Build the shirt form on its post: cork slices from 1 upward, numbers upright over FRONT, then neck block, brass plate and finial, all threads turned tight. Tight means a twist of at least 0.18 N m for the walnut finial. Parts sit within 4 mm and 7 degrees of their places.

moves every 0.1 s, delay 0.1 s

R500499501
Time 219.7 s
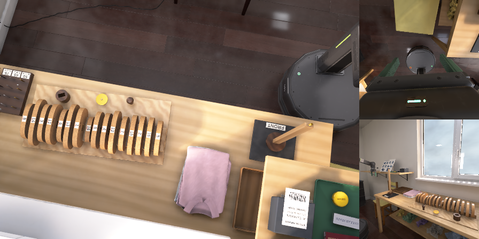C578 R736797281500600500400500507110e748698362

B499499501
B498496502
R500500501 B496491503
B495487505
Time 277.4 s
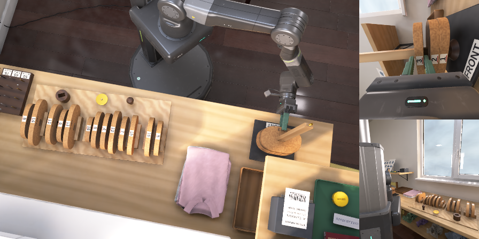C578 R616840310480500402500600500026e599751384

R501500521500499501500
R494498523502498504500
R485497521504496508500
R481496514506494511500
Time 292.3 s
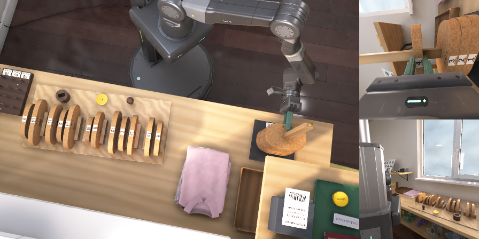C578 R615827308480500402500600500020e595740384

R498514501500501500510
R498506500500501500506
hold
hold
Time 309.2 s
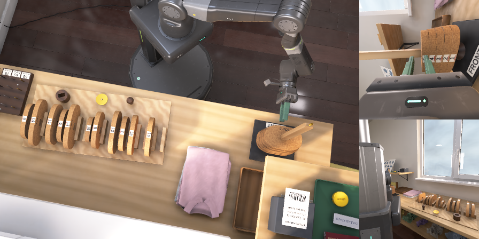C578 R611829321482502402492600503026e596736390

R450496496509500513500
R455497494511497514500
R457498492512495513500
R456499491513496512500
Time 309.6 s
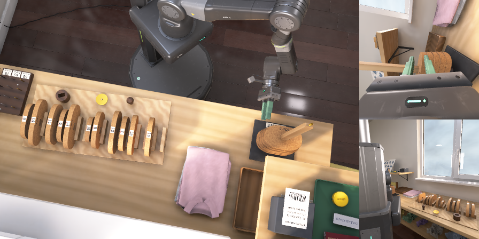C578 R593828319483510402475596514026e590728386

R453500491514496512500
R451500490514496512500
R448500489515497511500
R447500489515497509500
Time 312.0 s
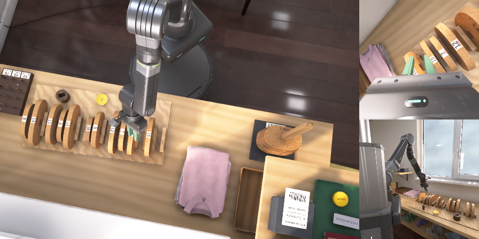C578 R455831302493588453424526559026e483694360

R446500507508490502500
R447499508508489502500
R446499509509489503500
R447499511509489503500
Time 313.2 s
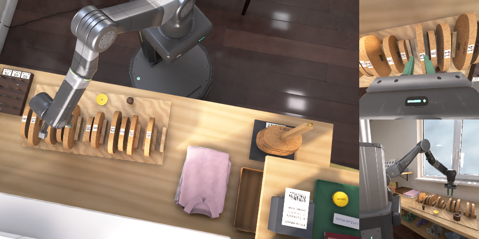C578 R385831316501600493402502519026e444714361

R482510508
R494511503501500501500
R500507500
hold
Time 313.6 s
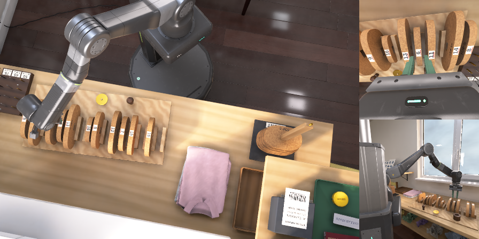C578 R375835320501600500401500514026e438721360

hold
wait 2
R502500501
R503500501
R503500500
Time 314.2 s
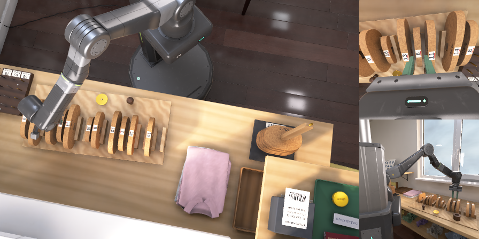C578 R376836320500600500401500514026e438721360

R502499500
hold
hold
R500504500
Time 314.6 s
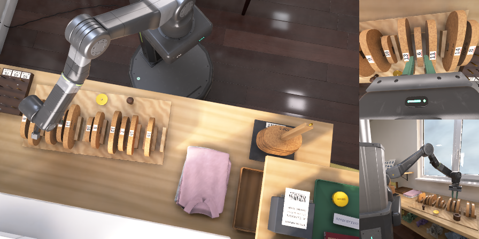C578 R376836320500600500401500514026e438721360

R500509500
R501515500
R501518500
R501520501
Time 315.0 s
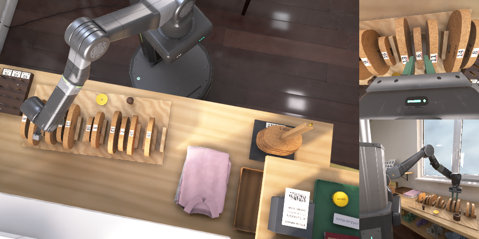C578 R376841320500600500401500514026e437723359

R501521501
R501517501
R501513500
R501506500
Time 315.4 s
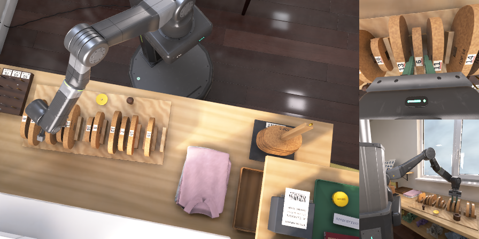C578 R376849320500600500401500514026e435729357

hold
hold
R500499500500500500474
hold
R501500501
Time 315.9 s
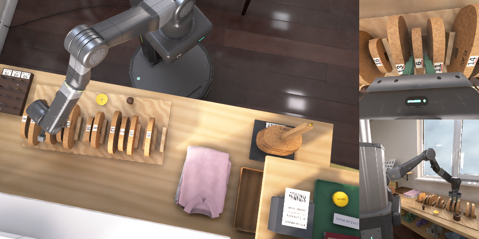C578 R376850320500600500401500514026e435730357

hold
hold
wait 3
R501493500
R501484500
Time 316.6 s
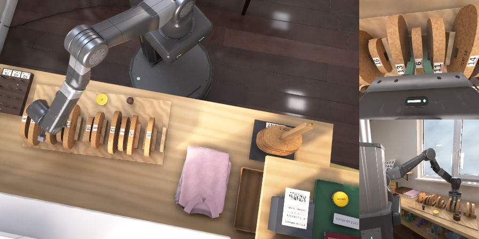C578 R376850320500600500401500514020e435730357

R501471500
R501459500
R501450500
R502446500499499501500
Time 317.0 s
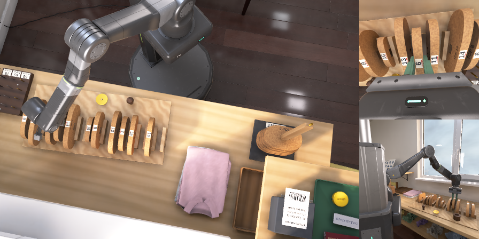C578 R376839320500600500401500514020e437723359

R510447497498498502500
R521451494497498502500
R533460490494500502500
R542469487489503501500
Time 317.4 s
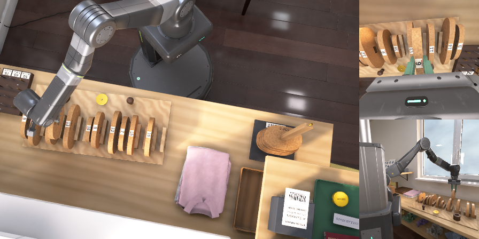C578 R380817318498600497401498512020e446708365

R547476486486506501500
R549479486484508500500
R551481486484509499500
R552482487484509498500
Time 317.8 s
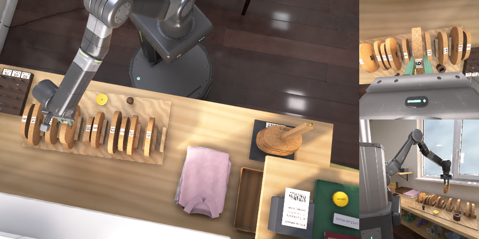C578 R400806312495597478402499520020e460693373

R553483488484509498500
R553483489485509498500
R553483489485508497500
R554484490485507497500
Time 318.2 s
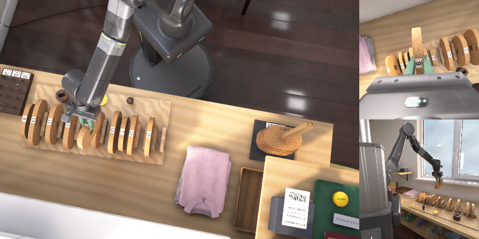C578 R422798307492590457406508533020e475683381

R553484491486507497500
R553483492486507496500
R554482492486506496500
R554482493486505496500
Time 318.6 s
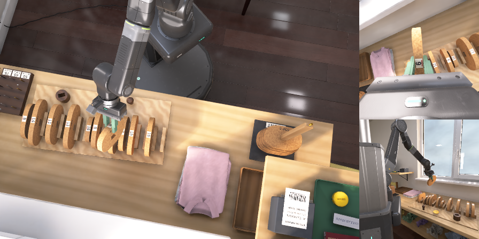C578 R445792302490579439411520540020e487676389

R554482494486505495500
R554482494487504495500
R555482495487503495500
R555481495487503494500
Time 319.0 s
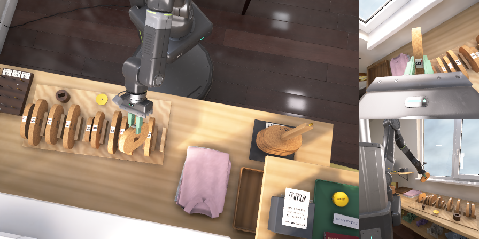C578 R468784299490566425416534541020e497673397

R555480496488502493500
R556479496488502493500
R556479497488502493500
R556480498488501492500
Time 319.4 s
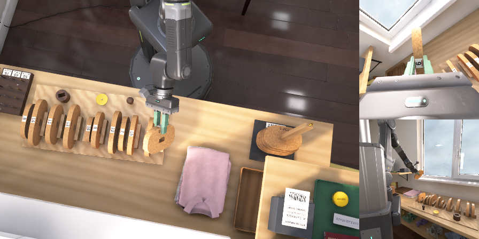C578 R491777298492552415421549538020e504671403

R555481498488501491500
R555481499489501491500
R554481500489501491500
R554482501489501490500
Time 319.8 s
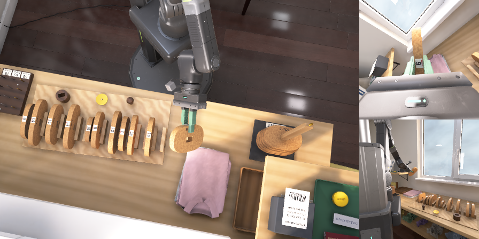C578 R515769297494537407430564530020e510671406

R554483501490502489500
R554483501490502489500
R553483502490503489500
R553483503491503488500
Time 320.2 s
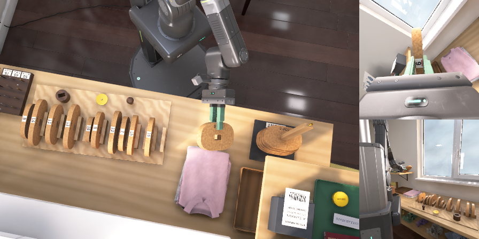C578 R541761297496522402444580520020e519672404

R553484504491504488500
R553485504491505487500
R553486505492505487500
R552487506492506486500
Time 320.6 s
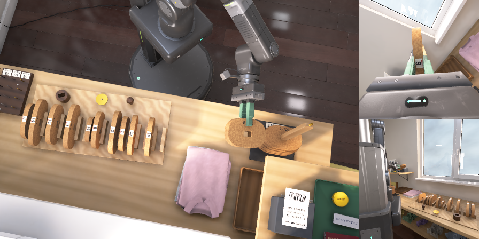C578 R562755299492512401459590514020e528674402

R551488507492507485500
R551489507493507485500
R550491508493508485500
R548494509494508485500
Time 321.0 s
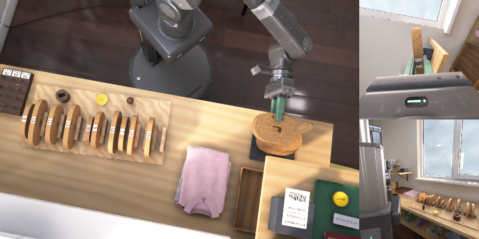C578 R584750301483504401481598507020e542680399

R549497509495504487500
R549500509496500491500
R542506509498498495500
R532512507499497499500
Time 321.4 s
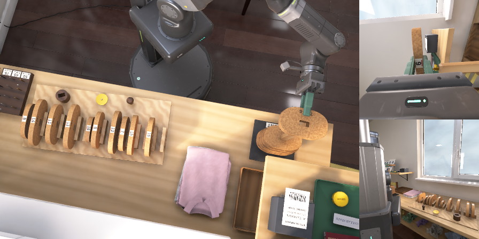C578 R606749305477500403499600500020e557688398

R517513504
R505511502
R499505500501499500500
hold
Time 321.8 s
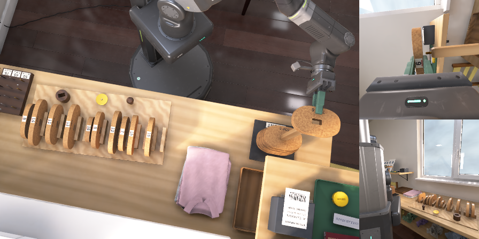C578 R616754307479500402500600500020e564693397

hold
hold
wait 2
R497499501
R496499501
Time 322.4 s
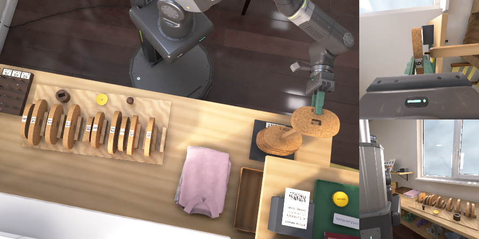C578 R616755307480501402500600501020e563692397

R496499500
hold
hold
hold
R499504501
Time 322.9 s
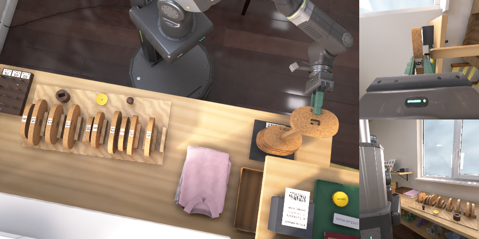C578 R615755307480501402500600501020e563692397

R499510500
R499513500
R498513500
R498512501
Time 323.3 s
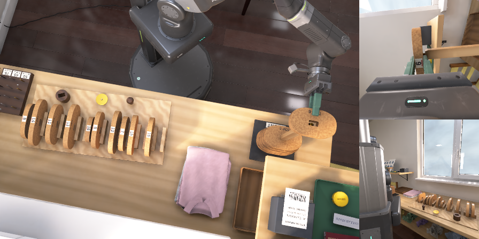C578 R615759307480501402500600501020e565694396

R499511501
R499515500
R499522500
R499533500
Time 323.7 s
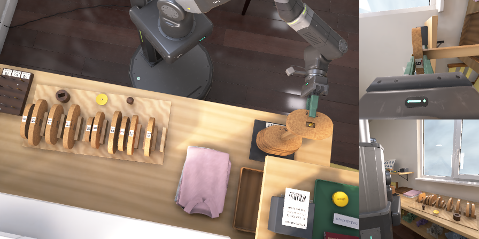C578 R615766307480501402500600501020e568697395

R499543501
R499550501
R499553501
R499554501
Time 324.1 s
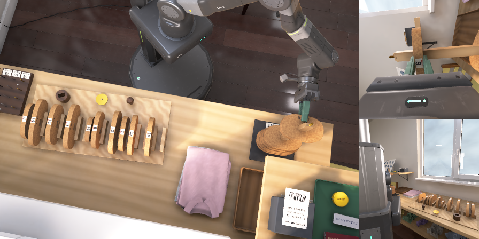C578 R615785307480500402500600500020e577706391

R498554501
R498554501
R499552501
R499544501
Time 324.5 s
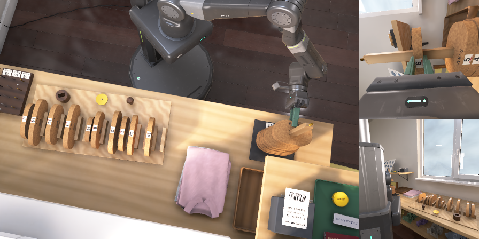C578 R615809307480500402500600500020e587723386

R499534501
R499522501
R499514501500500500510
R499506501500500500506
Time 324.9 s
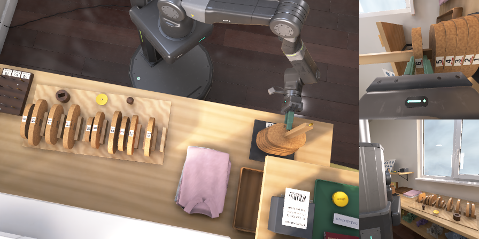C578 R615823307480500402500600500020e593735384

hold
hold
hold
hold
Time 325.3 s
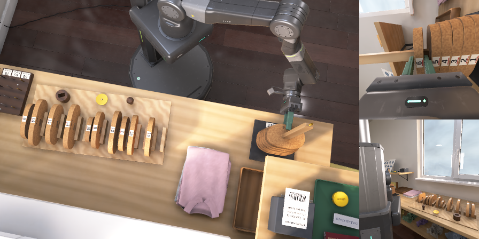C578 R615824307480500402500600500026e594737384

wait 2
R499499502
R500501504
R501501509
R501500513
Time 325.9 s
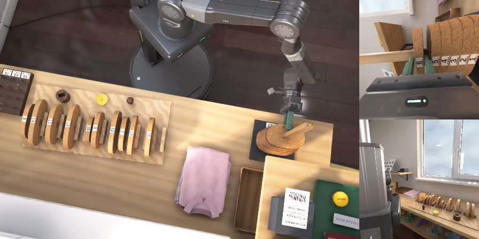C578 R615825308480500402500600500026e594737385

R502499517
R501499520500499501500
R494498523502498504500
R485497523504496507500
